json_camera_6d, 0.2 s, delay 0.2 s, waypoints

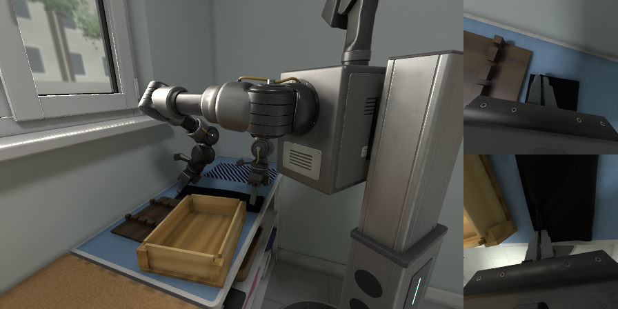R 83 181 829, -16 98 15, 32 -9 94, 4. L -225 151 937, -54 72 43, 34 -28 90, 4. Base. Camera 456, -2 -96 -29
{"right": {"position": [0.083, 0.181, 0.829], "rotation": [-0.935, -0.200, 0.293, 0.315, -0.089, 0.945], "gripper": 0.004}, "left": {"position": [-0.225, 0.151, 0.937], "rotation": [-0.771, -0.630, 0.097, 0.344, -0.283, 0.895], "gripper": 0.004}, "base": [0.000, 0.000, 0.000]}

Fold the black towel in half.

{"right": {"position": [0.082, 0.182, 0.828], "rotation": [-0.932, -0.214, 0.293, 0.317, -0.084, 0.945], "gripper": 0.000}, "left": {"position": [-0.226, 0.153, 0.936], "rotation": [-0.771, -0.629, 0.098, 0.345, -0.283, 0.895], "gripper": 0.000}, "base": [0.000, 0.000, 0.000]}
